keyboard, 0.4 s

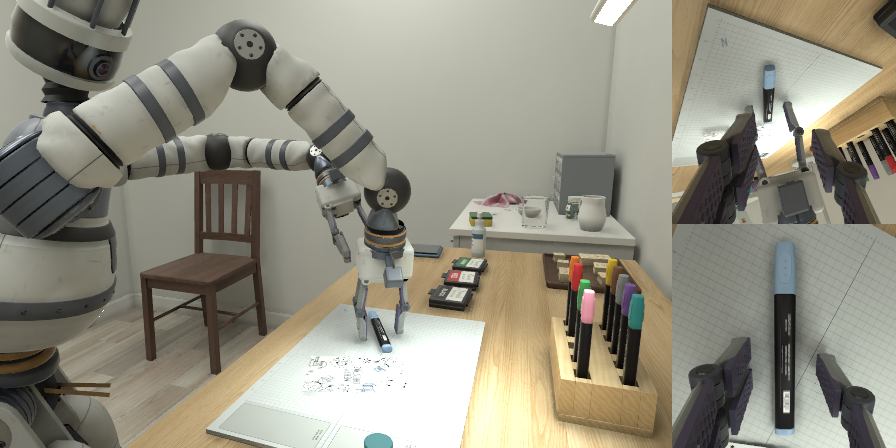R 69 306 721, -2 98 20, 100 1 8, 50. L 40 207 861, 30 70 -65, 95 -25 18, 42. Camera 339, 0 19 98, 100 2 0

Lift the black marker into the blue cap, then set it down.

R> d1 r64 s7
